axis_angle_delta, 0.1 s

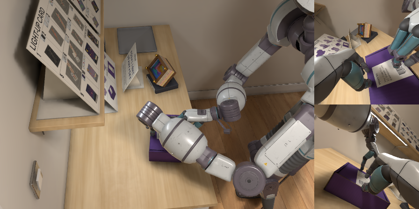R 583 55 902, 57 -5 -82, 82 -9 57, 10, tips 20 35 154, 24 77 155, 9 54 92. L 712 35 896, 0 1 -100, -7 100 1, 26, tips 21 -35 153, 29 -81 155, 5 -81 155. Base. Camera 768 1037 2063, -6 -70 -71, -100 7 1

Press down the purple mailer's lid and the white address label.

right position: 0.3 -0.1 -0.3; rotation: -0.21 -0.89 -0.40 0.4; gripper: 0.0; thumb: 0.3 0.8 -0.2; index: 0.0 -0.1 0.0; middle: 0.0 0.0 0.0
left position: 0.0 0.0 -0.9; rotation: 0.96 0.22 -0.16 0.7; gripper: 2.9; thumb: 0.0 0.0 0.0; index: 0.0 -0.6 0.2; middle: 0.0 -0.1 0.0
base: 0.0 0.0 0.0
